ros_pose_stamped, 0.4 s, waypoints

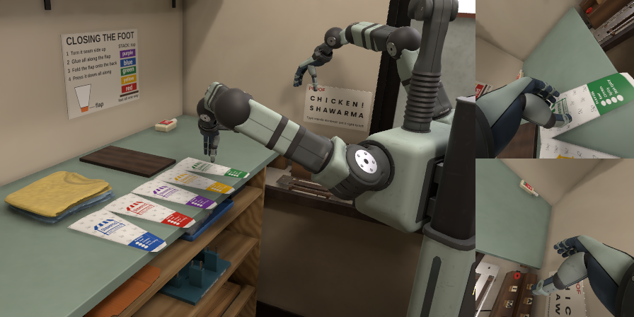R 592 -192 1028, 0 0 -100, 100 0 0, 79, tips 13 -6 104, 18 86 105, 3 86 105, -10 86 102. L 572 228 853, 3 -1 -100, -78 62 -3, 38, tips 13 -14 105, 18 -66 106, 3 -62 105, -11 -63 102. Base. Camera -467 1005 1331, 72 -60 -35, -63 -77 4
right_pose: {position: {x: 0.5920, y: -0.1921, z: 1.0279}, orientation: {x: -0.707, y: -0.707, z: 0.001, w: 0.001}}
right_gripper: {position: 0.0793}
right_thumb: {thumb_x: 0.0126, thumb_y: -0.0062, thumb_z: 0.1041}
right_index: {index_x: 0.0177, index_y: 0.0857, index_z: 0.1049}
right_middle: {middle_x: 0.0033, middle_y: 0.0857, middle_z: 0.1052}
right_ring: {ring_x: -0.0104, ring_y: 0.0859, ring_z: 0.1022}
left_pose: {position: {x: 0.5720, y: 0.2278, z: 0.8527}, orientation: {x: -0.436, y: 0.900, z: -0.009, w: 0.011}}
left_gripper: {position: 0.0377}
left_thumb: {thumb_x: 0.0131, thumb_y: -0.0139, thumb_z: 0.1051}
left_index: {index_x: 0.0177, index_y: -0.0660, index_z: 0.1057}
left_middle: {middle_x: 0.0032, middle_y: -0.0623, middle_z: 0.1055}
left_ring: {ring_x: -0.0107, ring_y: -0.0628, ring_z: 0.1022}
base: {forward: 0.0000, left: 0.0000, turn_left: 0.000}

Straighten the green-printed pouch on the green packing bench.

right_pose: {position: {x: 0.5919, y: -0.1920, z: 1.0280}, orientation: {x: -0.707, y: -0.707, z: 0.001, w: 0.001}}
right_gripper: {position: 0.0797}
right_thumb: {thumb_x: 0.0126, thumb_y: -0.0063, thumb_z: 0.1041}
right_index: {index_x: 0.0177, index_y: 0.0856, index_z: 0.1049}
right_middle: {middle_x: 0.0033, middle_y: 0.0855, middle_z: 0.1052}
right_ring: {ring_x: -0.0104, ring_y: 0.0857, ring_z: 0.1023}
left_pose: {position: {x: 0.5621, y: 0.2189, z: 0.8528}, orientation: {x: -0.348, y: 0.938, z: -0.007, w: 0.007}}
left_gripper: {position: 0.0281}
left_thumb: {thumb_x: 0.0131, thumb_y: -0.0202, thumb_z: 0.1036}
left_index: {index_x: 0.0177, index_y: -0.0591, index_z: 0.1047}
left_middle: {middle_x: 0.0032, middle_y: -0.0581, middle_z: 0.1050}
left_ring: {ring_x: -0.0107, ring_y: -0.0596, ring_z: 0.1022}
